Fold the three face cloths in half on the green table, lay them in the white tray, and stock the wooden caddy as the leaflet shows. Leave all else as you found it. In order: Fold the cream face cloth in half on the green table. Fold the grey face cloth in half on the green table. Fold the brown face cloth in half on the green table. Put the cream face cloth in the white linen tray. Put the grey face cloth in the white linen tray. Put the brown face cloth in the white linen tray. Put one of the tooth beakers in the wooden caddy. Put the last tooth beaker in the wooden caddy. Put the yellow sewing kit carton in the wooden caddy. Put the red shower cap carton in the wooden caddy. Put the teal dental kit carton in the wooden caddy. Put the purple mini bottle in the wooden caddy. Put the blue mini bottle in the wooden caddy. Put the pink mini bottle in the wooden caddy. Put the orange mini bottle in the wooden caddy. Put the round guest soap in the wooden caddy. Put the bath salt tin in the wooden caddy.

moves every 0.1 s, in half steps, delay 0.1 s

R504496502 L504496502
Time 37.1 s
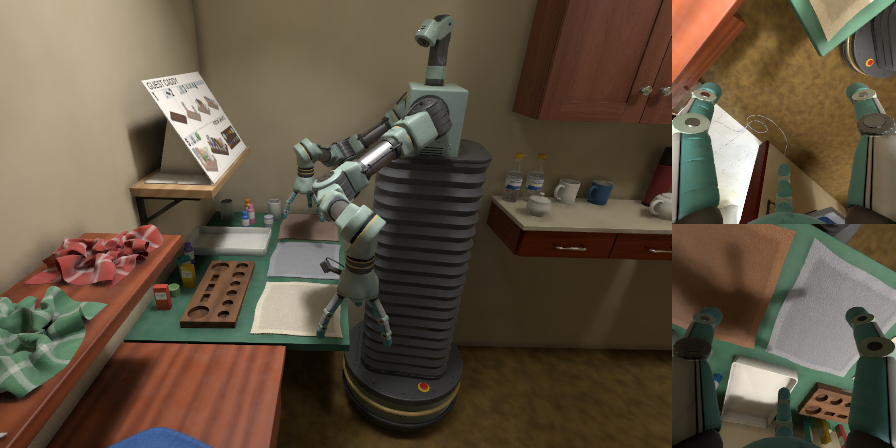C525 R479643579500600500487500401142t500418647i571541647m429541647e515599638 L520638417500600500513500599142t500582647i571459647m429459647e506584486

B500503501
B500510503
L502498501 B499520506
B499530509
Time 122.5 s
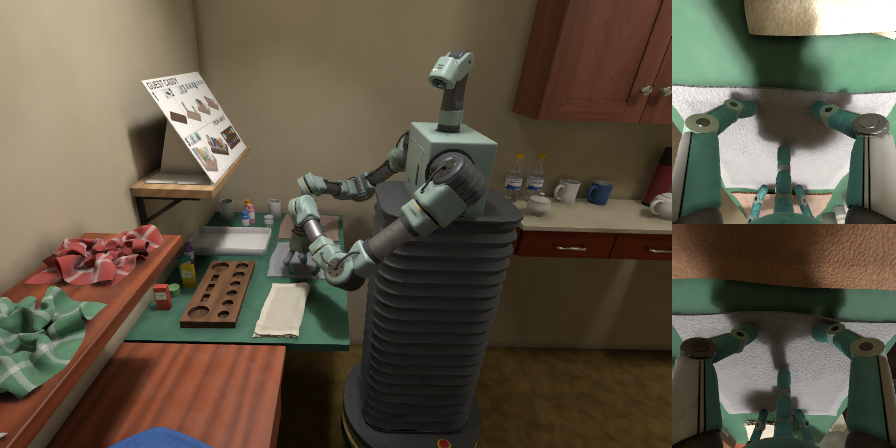C525 R481673572500599488588495453070t500458646i538522646m463521647e534632622 L481673529500599512415506448070t500543646i537479646m463478647e516634464

Rt500501501i498499501m502499500 Lt500497500i498500500m502501499
R504504497t500504500i495497500m506497499 Lt500495499i494503499m507504498
R503502499t500508499i489493499m511493498 L502502496t500490499i488506498m512507497
Rt500512497i485491497m514492496 Lt500487497i483509496m515509496
Rt500513497i484490496m513493496 L502502496t500486497i483510496m514508496
R504502497i489493498m508496498 L504502497t500490498m508505498
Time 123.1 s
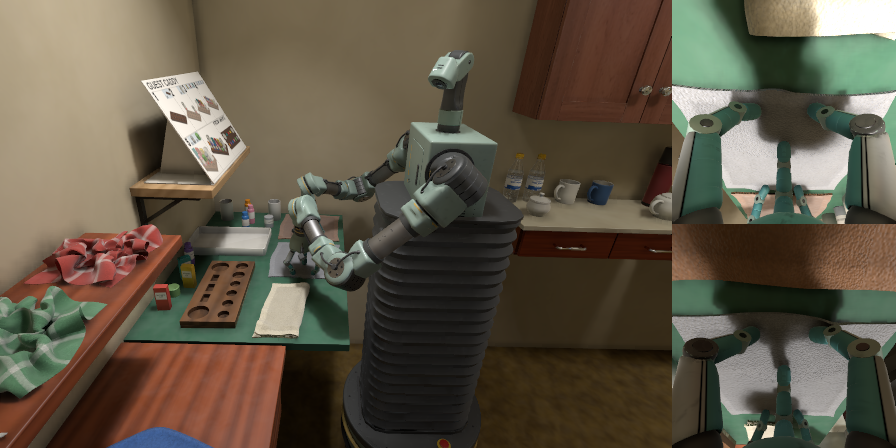C525 R481674572500599489588495453049t500465645i529517645m475515644e534632622 L481673529500599512415506448046t500534645i526485644m475486644e516634464

Rt500505500i496497500m502499500 Lt500495500i497502500m502501501
R505500498t500502501i501500502m498501502 L504500497t500499501i501499502m499499502
R504502497 L504502497i503498503m497498503
Rt500501501i503502502m497501502 Lt500500501i503498502
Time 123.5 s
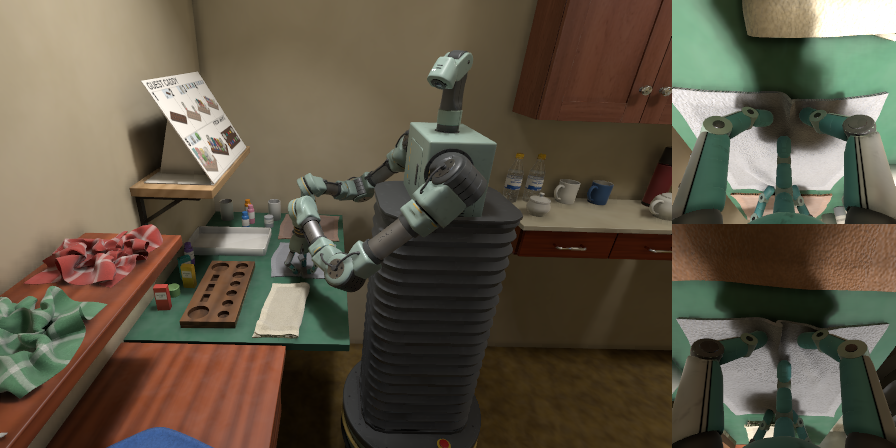C525 R481674572500599488588495453038t500470645i523513644m479513644e535632622 L481674529500599512415506448034t500529644i520488643m480488644e516634463

L503504499i503498502m498499502
Rt500500501m498501501 Lm498499501
Li504498502
Lt500501501
Ri504502502
R505504498t500498501i505503502m498501501 L505504498t500503502i506497502m498499501
Rt500495501i507504502m495503501 Lt500506502i509496502m495497501
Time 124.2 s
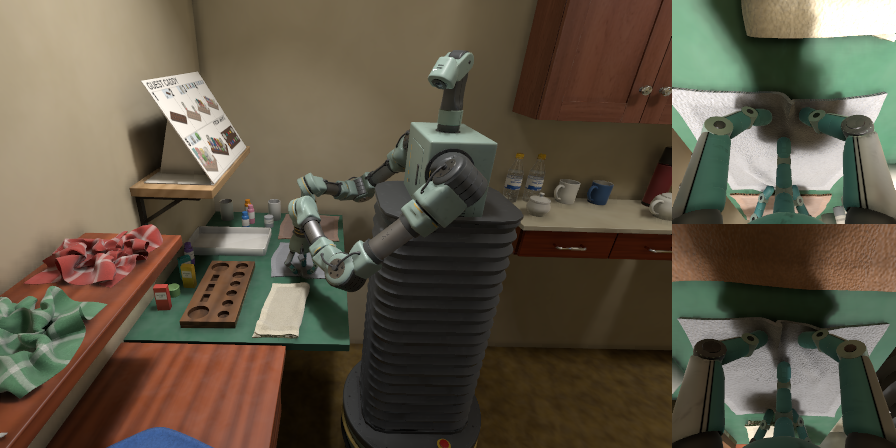C525 R481674572499599488588495452041t500470646i523513645m475514646e535632622 L481674529499599512415505448037t500528645i521488645m476486646e516634464

R504502500t500493501i508505502m493504501 L504504497t500508501i510494502m493496500
Ri509505501 L504504497t500508501i510494502
Rt500493501i509506501 Lt500509502i511494502m496498500
Rt500492502i510506502 Lt500510502i512493502
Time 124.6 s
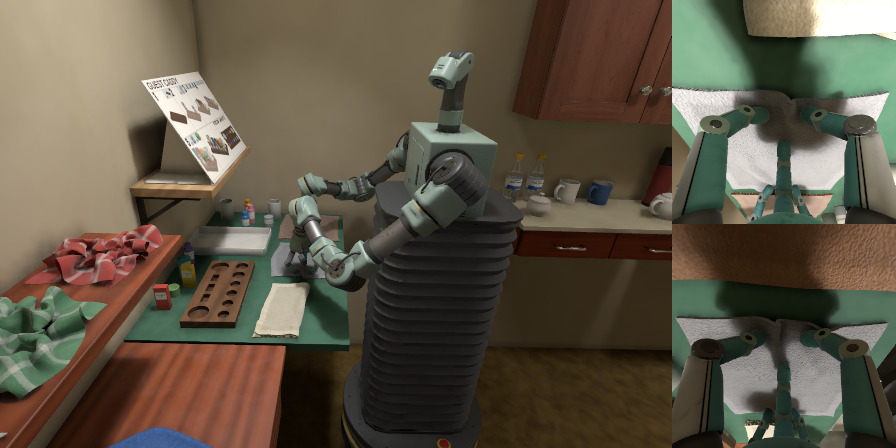C525 R482674572500599488588495453049t500468645i526515645m469518647e535632622 L481674529499599512415506448046t500530645i525486645m470483646e516634464

R502504501i510506502 Lt500511502i512493502
Rt500491502 Lt500511502i512492502
Rt500491502i509505502 L501504494t500511503i511493503
Rt500496502i504503502m501499500 Lt500506502i506496502m501500500
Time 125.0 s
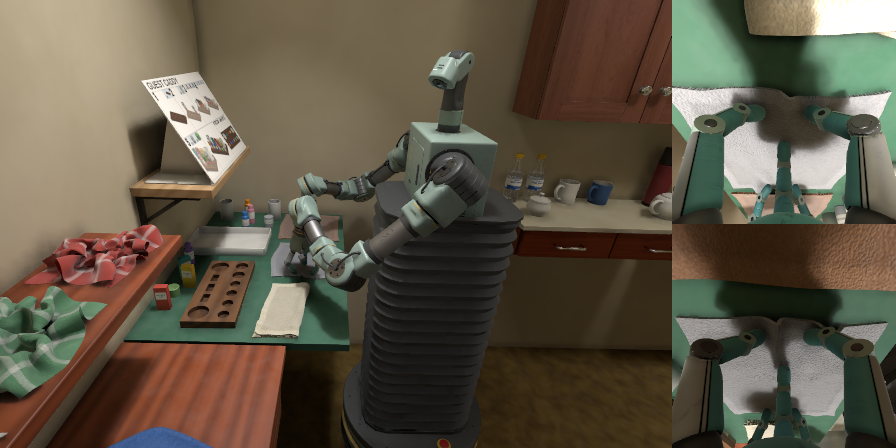C525 R482673572500599488588494453053t500467646i529517646m469518647e535632622 L482673529500599513414506449054t500535646i530483646m469482647e516634464

Rt500498501i502501501 Lt500499500i498501500m505503498
R501504503t500502500i497498500m506497499 Lt500493498i492505498m510506497
Rt500504499i495497499m507496498 L501504494t500491498i489507497m512507496
Rt500504499i494496499m508496498 Lt500490498i487509497m511507497
R504502502t500508498i489492497m510495497 L504502497500498500500t500488497i485510495m513507495
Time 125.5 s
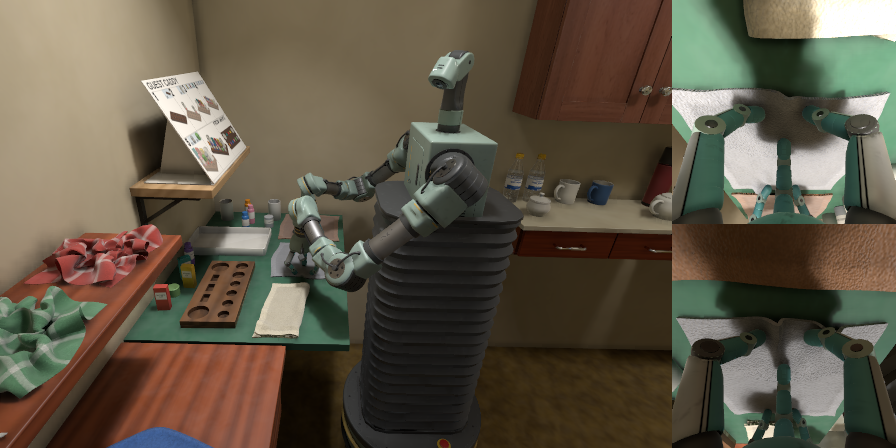C525 R481674572500599488588494453047t500469646i528518646m474515646e535632622 L481674528499599512414506449038t500530645i523486644m479488644e516634463

R504502502t500510497i487491495m511494496 L505502498i490506497m509505497
Rt500514496i483489493m513492494 L505502498t500493499i495503499m505502499
Rt500510498i490493497m509495497 L504502496t500498501i501499502m499499502
R503500499t500504500i498498501m502499501 Lt500500502i504498503m496498504
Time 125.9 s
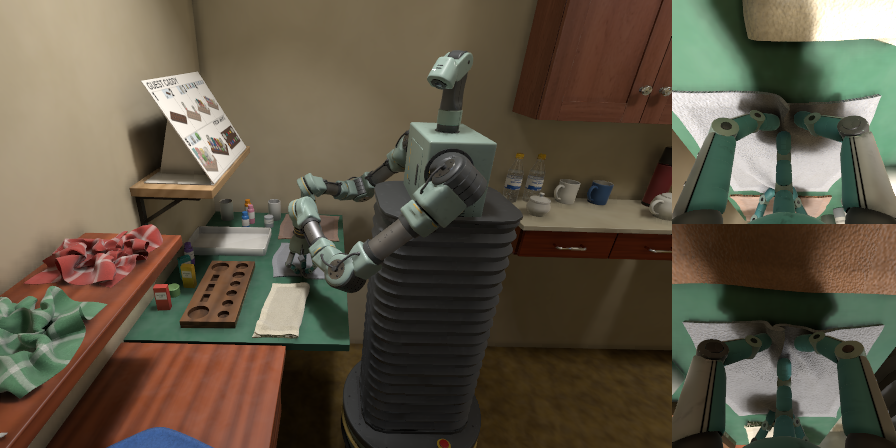C525 R481674573500599488588494453023t500478643i516510642m485509642e535632622 L481674528499599512415506448016t500521643i512493641m488493640e517634463

R503500499t500499502i503501503m497502503 L504502497t500501502i504497503m495498503
R503502499i504502503m496502503 L504504497i504498503m496498503
Rt500498502i504502503m495502503 Lt500502502
Rt500497502i504502503m496502502 Li504498502m498499502
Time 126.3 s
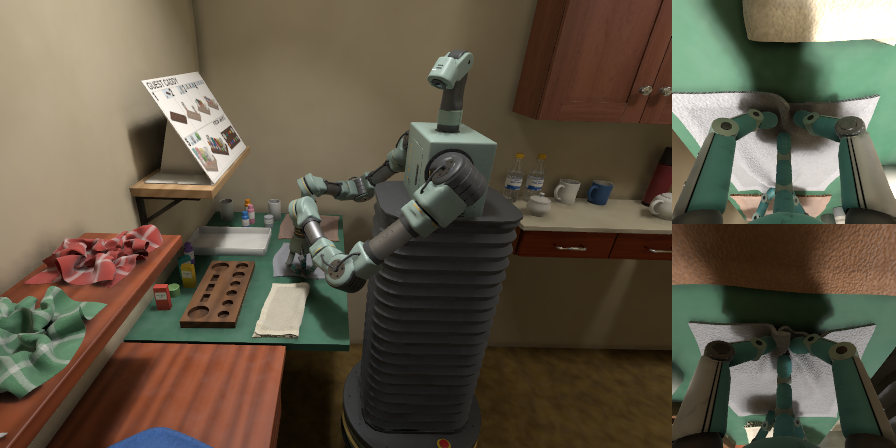C525 R482674573500599488588494453018t500482643i514508643m486509643e535632622 L481674528499599512415505448022t500521644i515491644m483490645e517634463

R503504499i504502503m497502502
Rt500497502i505502502m498501501
Rt500496502m498501501 L504504497
Rt500495503i506503503m497501501 Lt500503501i505497502m498499500
R502502501t500492503i508504503m495503501 L504504496t500505501i507496502m496497500
Rt500491503i509505503m494503501 Lt500507502i508496503m494497501
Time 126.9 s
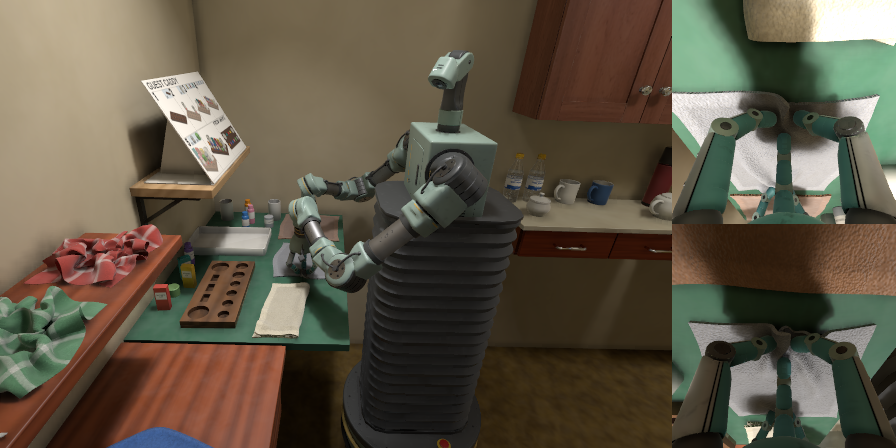C525 R482674573500599488588494453023t500482644i515509644m481511646e535632622 L481674528499599512415505448026t500521645i517490644m481489646e517634463

Rt500490503i510505503m495503501 Lt500507502i508496502
Rt500489503i510506503 Lt500508502i509495502
Rt500488503i511506503 Lt500508503i509494503
Rt500487503i511506503 Lt500509503i509494503m499499500
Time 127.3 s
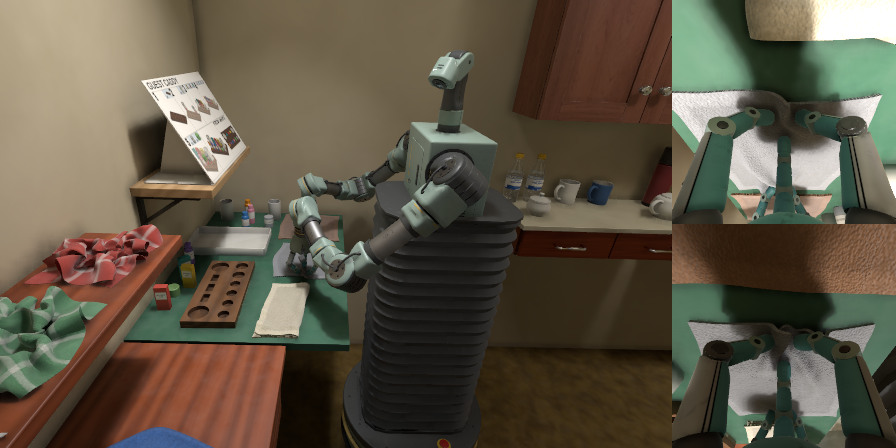C525 R482674573500599488588494453031t500479644i518511644m476514646e535632622 L482674528499599512415506448032t500523645i519489645m477487647e517634463

Rt500493503i506504503 Lt500506502i505496502m502501499
Rt500500501i499499501m505497499 L499506493t500500501i499500501m506503498
R501504503t500505499i494496498m509495496 Lt500496499i494503498m510506496
Rt500507498i490494496m513493495 Li493504498m509505497
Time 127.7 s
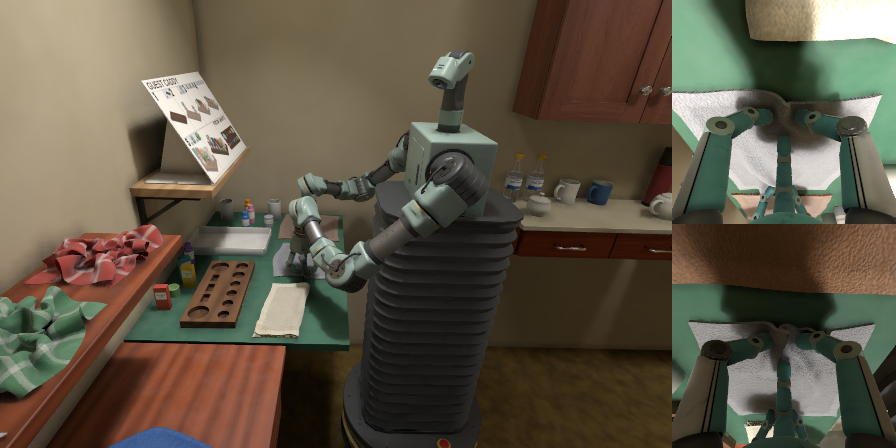C525 R482674573500599488588494453032t500477645i520512645m478513646e535632622 L482674528499599512415506448030t500523645i520488645m480488646e517634463

Rt500508497i489492495m511494495 L501504494t500495499i492506497m508504497
R503502499t500508497i490493495m509495496 Lt500493498i490507496m508505496
R504500500t500509497i491494496m508495496 L504502496t500492497i490507495m509505495
R506500501t500509497i491494496m508495496 L507504495t500490496i489507495m510506495
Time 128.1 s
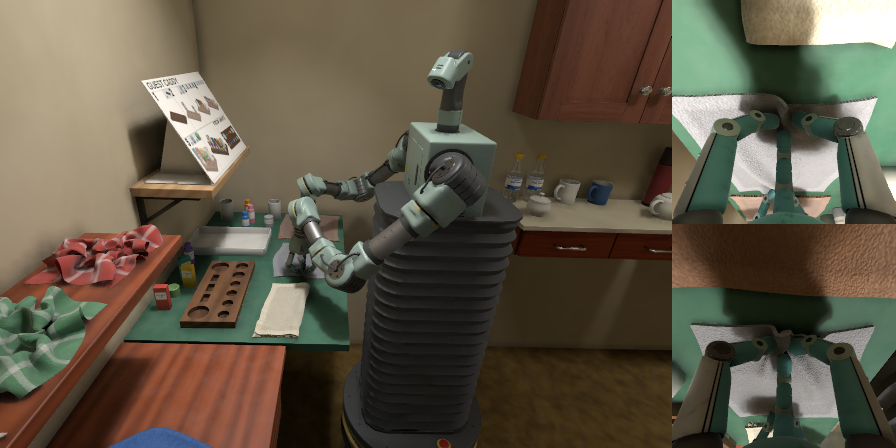C525 R481674573500599488588494453010t500484643i511506641m490506641e535632622 L481674528499599512415505448009t500517643i509494641m491495641e517634462

R504502500t500507498m506496497 Lt500493498i494504498m506503498
Rt500505499i494496498m504498499 Lt500496499i498501500m502501500
Rt500503500i496498499m502499500 L504502497t500498500i501500501m499499502
R503502499t500501501i499499500m500501501 L504504497t500499501i503499502m497498503
R503504499t500499501i501500501m498501502 Lt500501501i505498503m495497503
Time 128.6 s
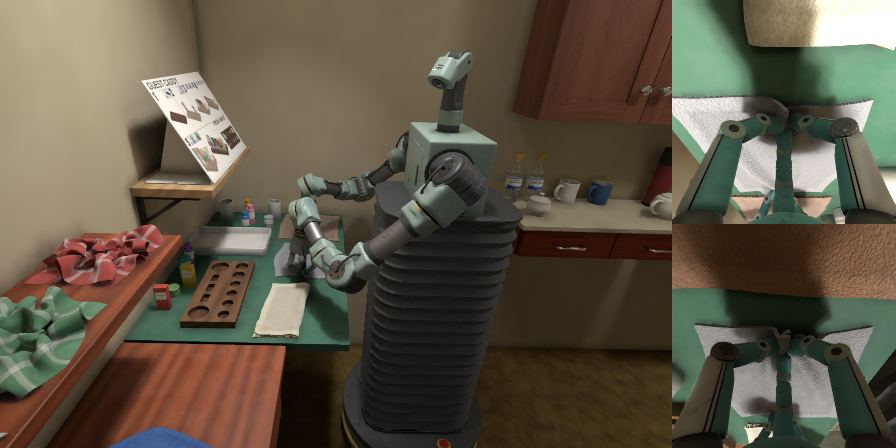C525 R481674574500599488588494453008t500487643i510506642m490505642e536632622 L481674528499599512415505448005t500515643i507495641m493496641e517635462

Rt500498502i502501502m497502503 Lt500502502i505498503m495497503
R503504499
Rt500499501i501500501m498501501
R504504502t500500501i499499500m501499499 L503506495t500500501i500500501m501501500
Rt500504499i495496498m506496497 Lt500496499i495503498m507504497
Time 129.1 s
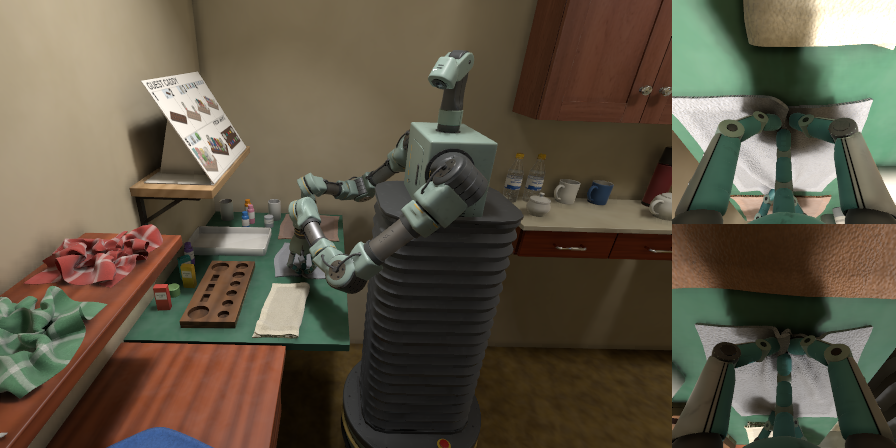C525 R481674574500599488588494453010t500486644i510507643m488507644e535632622 L481674528499599512415505448011t500515644i510494643m489493644e517634462

Rt500508497i490493495m510494495 L504504493t500491496i489507493m513508492
R504504502t500514493i483489489m517490489 Lt500485493i483511488m519511487
Rt500516491i480487486m519489487 L505504494t500484492i483511487m517510488
R505502503t500517490i479487484m520488485 Lt500483491i483511487m517510487
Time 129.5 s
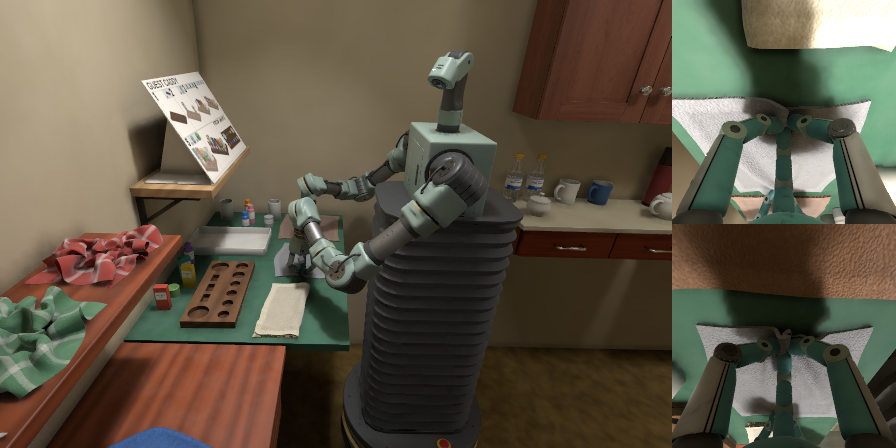C525 R481674574500599488588494453006t500489644i509506643m491505643e536632623 L481674527499599512415505448001t500512643i505495641m495496641e517635462

R503502504 L505506494t500483491
R503504504m520488485 Li483512487
R503504504 L506506492m518511486
hold
R502502505
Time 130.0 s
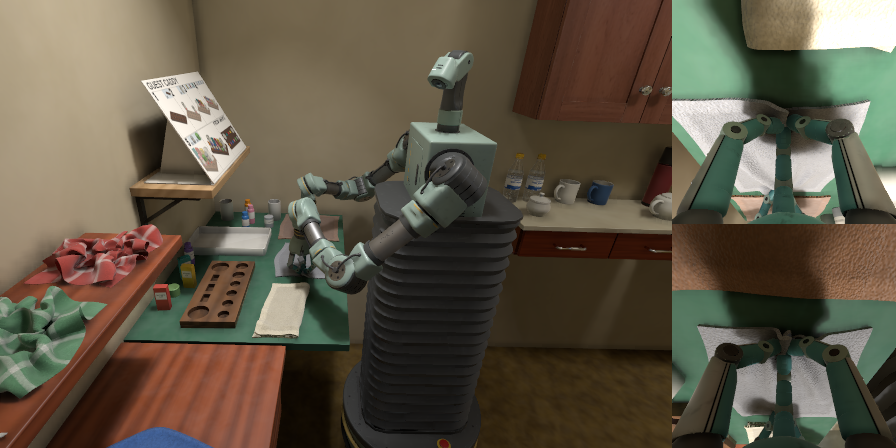C525 R481674574500599488588494453005t500489643i508506643m491505643e536632623 L481674527499599512415505448001t500512643i505495642m495496642e517635462

Lt500483490
R502504505
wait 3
L504500497t500487492i486510489m514509489
L504502496t500504499i503500499m497499499
L505500494t500524503i524488505m476487505
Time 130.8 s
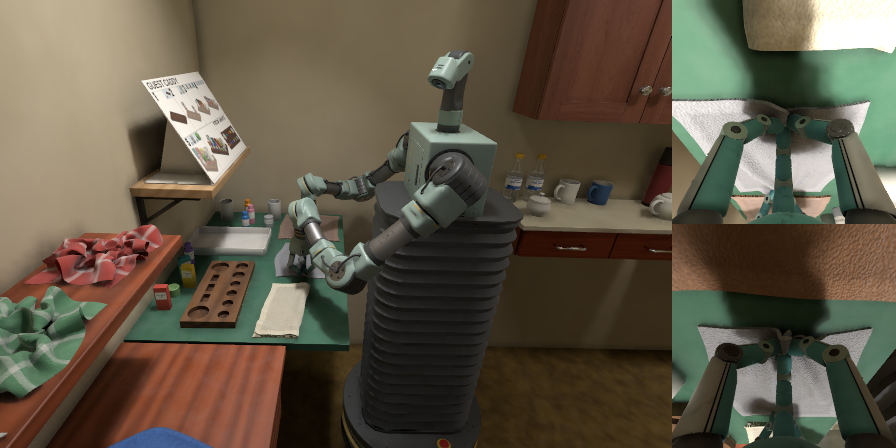C525 R481674574500599487588494453005t500489643i508506643m491506643e536632623 L481674527499599512415506448001t500512644i505495642m495496642e517635462

L503500495t500529503i530485505m469482505
L500496496498500499500t500532504i533482504m467481504
R503504504 Lt500528502i529485501m482490501
L500500496t500523501i526487500m494497500
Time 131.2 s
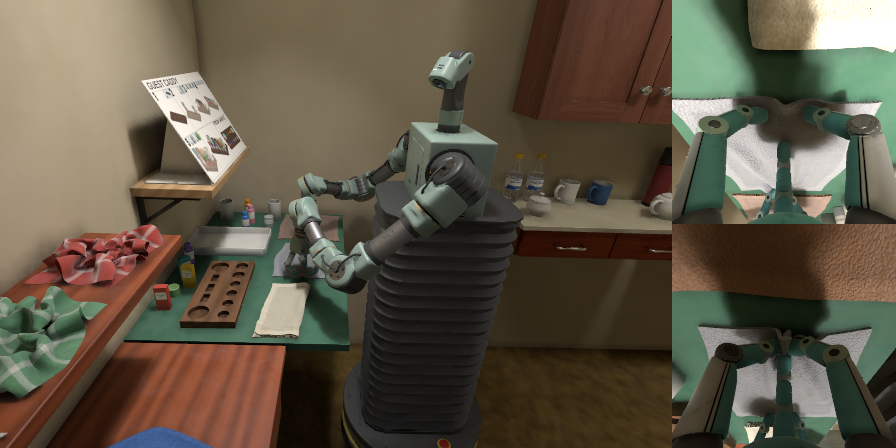C525 R482674574500599487588494453005t500489643i508506643m491505643e536632623 L482674527500599512415506448057t500536645i528483645m465479647e517634461

L502500496t500518500i521489500
L500498496t500515501i517492500
Lt500499501i497502501m504502499
L501498498t500484499i481510499m513508497
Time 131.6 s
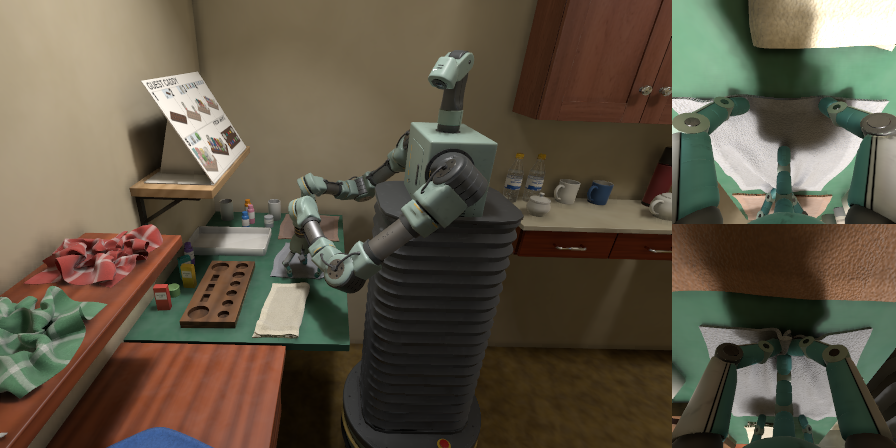C525 R481674574500599487588494453005t500489643i508506643m491505643e536632623 L482673527500599512415506448083t500553646i546474645m463479646e516634462

L503498499t500472496i468518494m523513493
L504496502t500470493i464521489m527516490
L503494504500500500500t500480495i477514492m518510493
Lt500492500i493504500m506503500
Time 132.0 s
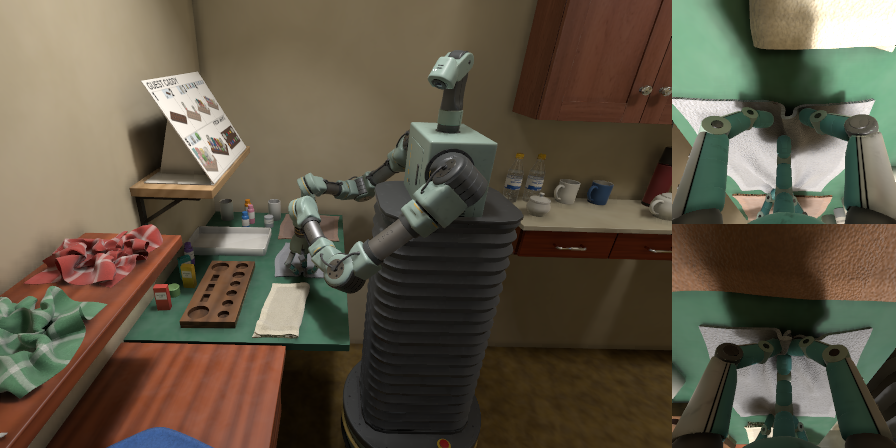C525 R481674574500599488588494453005t500489643i508506643m491505643e536632623 L482673527500599512415506448016t500521641i511493638m489493638e516633462

L502492501t500499503i503498505m497498505
L502494501t500502504i506497506m494497506
L504494502
L504494502t500499501i501500502m499500502
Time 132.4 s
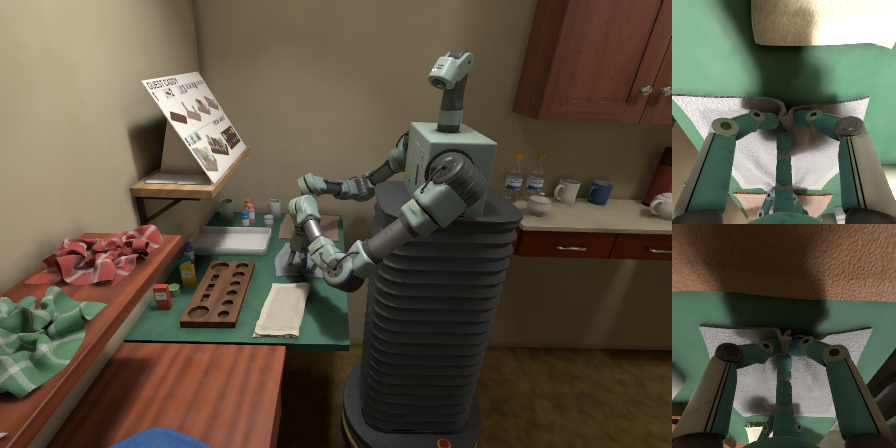C525 R481674574500599488588494453005t500489643i508506643m491505643e536632623 L482672528500599511415506448020t500521644i514492643m486492643e515633462

L504494502t500498501i500500502m500500502
L504496502t500509502i511493503m489494503
L505496503t500518501i518489502m482489502
L504496504t500521501i520488502m480488502
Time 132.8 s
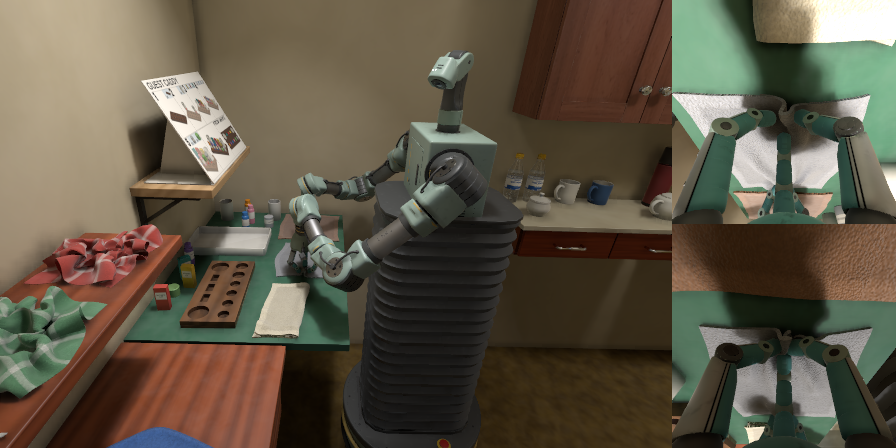C525 R481674574500599488588494453005t500489643i508506643m491505643e536632623 L482672528500599511415506448039t500529647i523486646m477487646e515633462

L504496504i514492500m486492500
Lt500507500
hold
L503498499
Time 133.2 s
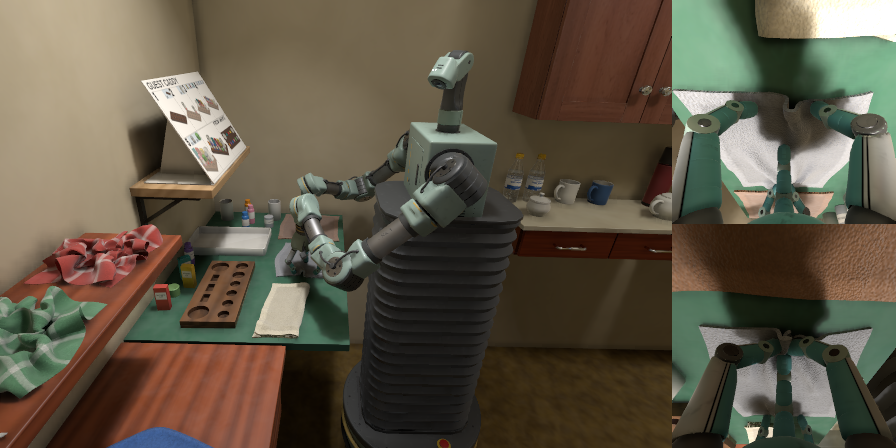C525 R481674574500599488588494453005t500489643i508506643m491505643e536632623 L483672529500599511415506448068t500542647i536479646m464479647e515633463

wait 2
L505498498t500495500i496502500m504502500
L509498500
L512498499t500495500i496502500m504502500
L512498499501500503500t500499500i499501500m501500500
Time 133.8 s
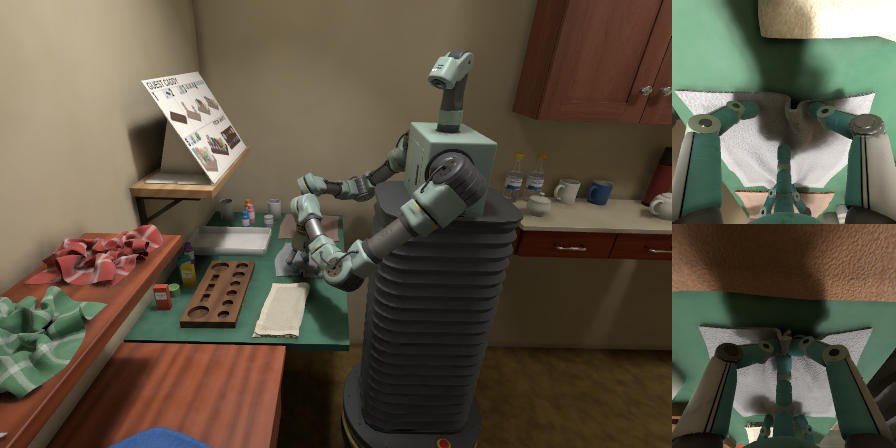C525 R481674574500599488588494453005t500489643i508506643m491505643e536632623 L484672529500599512415506448063t500539647i534480646m466480646e515633462

L512498499t500495499i494504499m506504499
L512498499t500498500i498502500m502501500
Lt500495499i495503499m505503499
Lt500501501i501500501m500500501
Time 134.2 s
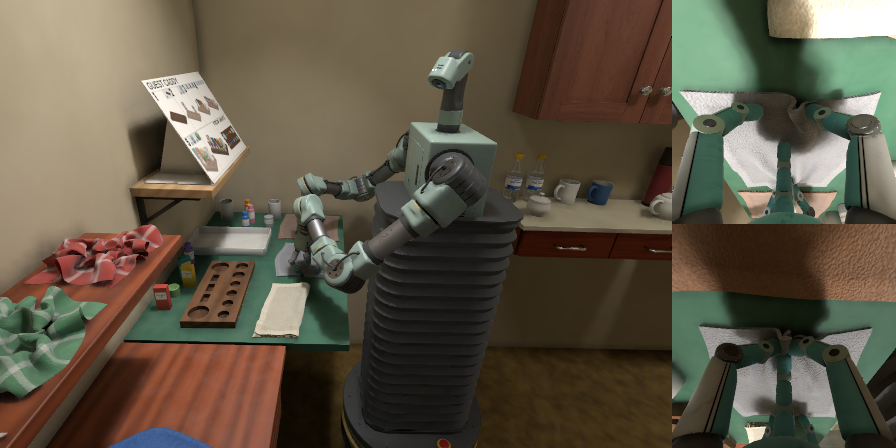C525 R481674574500599488588494453005t500489643i508506643m491505643e536632623 L485672529499599512415505448054t500535646i530483646m469482646e516634462

Lt500501500
hold
L502496501
L502498501
L502500501
L502504501
L502508501
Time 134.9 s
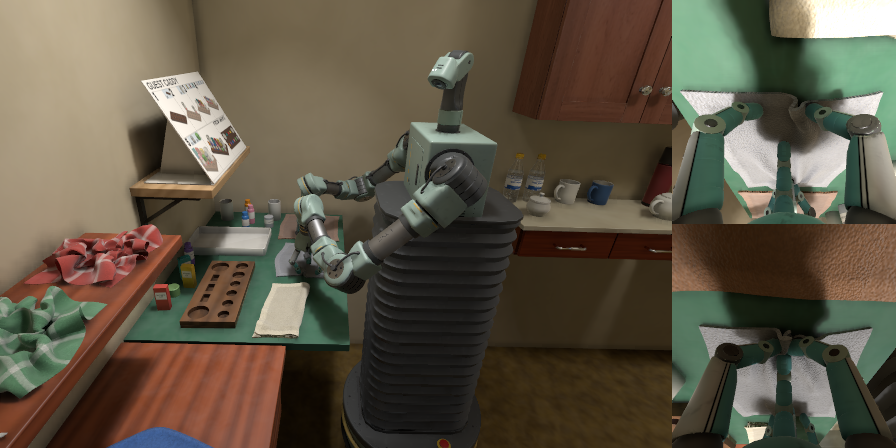C525 R481674574500599488588494453005t500489643i508506643m491505643e536632623 L485672529499599512415505448056t500536646i531482647m469482647e516634462

L502508501
L502508501
L502508501i499499500
hold
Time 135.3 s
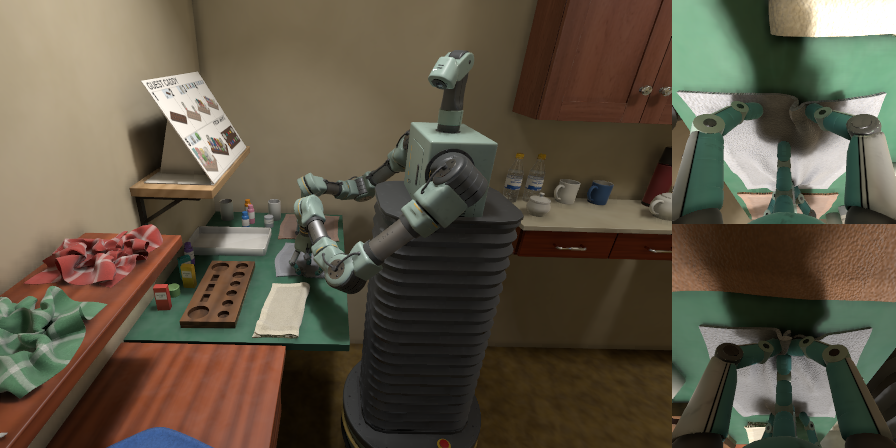C525 R482674574500599488588494453005t500489643i508506643m491505643e536632623 L485673529499599512415505448056t500536646i532483646m469482647e516634462

L503506499
L503504499t500500501
Li498499501
hold
Li498498501
hold
hold
Lt500501500
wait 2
Lt500498499i498500500m503502499
L501504498t500494499i494503499m507504498
Lt500491498i490505498m511506497
Li490506498m509505497
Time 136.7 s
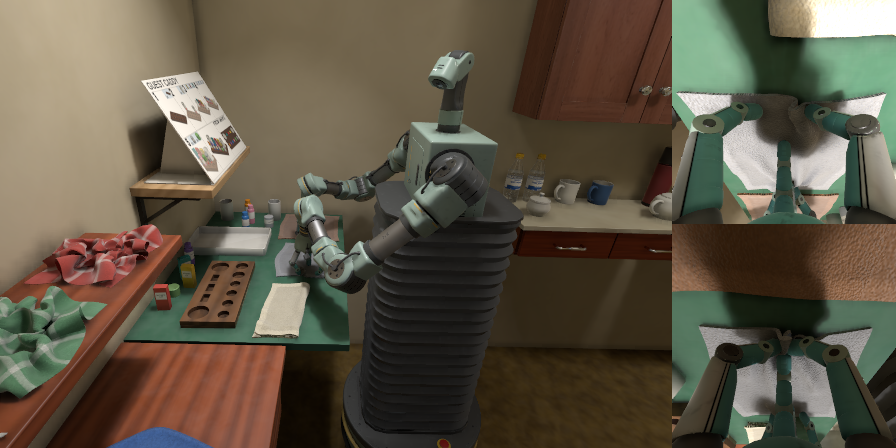C525 R482674574500599488588494453005t500489643i508506643m491505643e536632623 L485673529499599511415505448051t500533646i531482646m473485646e516634462

Lt500489497i484509496m512507496
L500504500t500493498i488507497m507504498
Lt500493498i490506497m506503498
Rt500516491 L501502498t500497501i497502500m501501501
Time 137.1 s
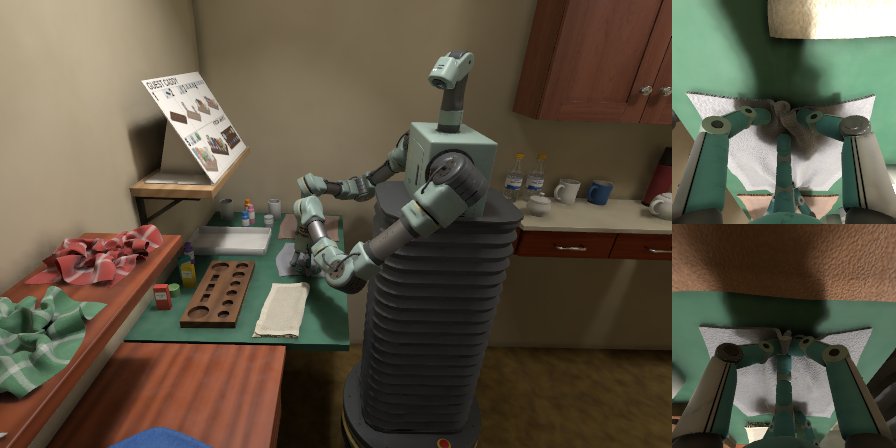C525 R481674574500599488588494453005t500489643i508506643m491505643e536632623 L485674529499599512415505448027t500523644i520488643m484491643e517634462

L501502498t500500501i500500501m498499502
Lt500501502i502499502m497498503
L503504499i503499502m497498502
hold
